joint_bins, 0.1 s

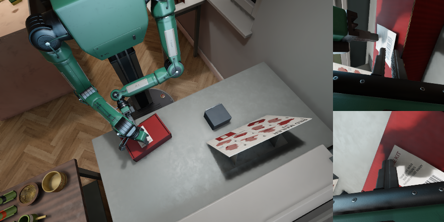R joints -1 6 -19 107 13 -85 70, 483 -116 94, 26 23 -94, -71 -62 -35, 0. L joints 21 -1 -99 87 -44 -96 9, 363 -132 102, 91 3 -41, -41 0 -91, 12. Torso joints 817. Base. Camera 829 -61 1049, -43 13 -89, 47 88 -10

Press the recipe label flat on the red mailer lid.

128 128 128 128 128 128 128 0 127 132 125 135 132 133 124 28 128 128 128 128
